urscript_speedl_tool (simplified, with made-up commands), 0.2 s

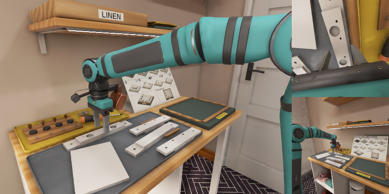R -171 311 596, 0 100 0, -70 0 71, 58. Base. Camera 352, 0 30 95, 100 -1 0

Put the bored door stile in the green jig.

speedl(in_tool([0.001, 0.001, 0.032, 0.00, 0.00, 0.00]), a=5)
rq_move(121)
set_base([0.000, 0.000, 0.00])
